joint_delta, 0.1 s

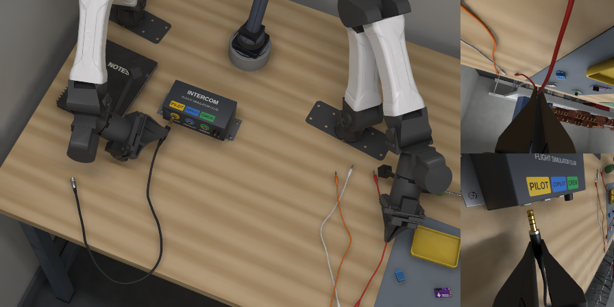R joints 23 29 102 50 39 8, 311 -48 46, -30 72 -63, -10 63 77, 11. L joints -51 -24 148 13 66 -18, 280 483 59, 70 23 -67, -37 93 -6, 3. Camera 971 420 1492, -42 -19 -89, -50 86 5

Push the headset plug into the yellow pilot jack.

R500500500500500500490 L500500500500500500498
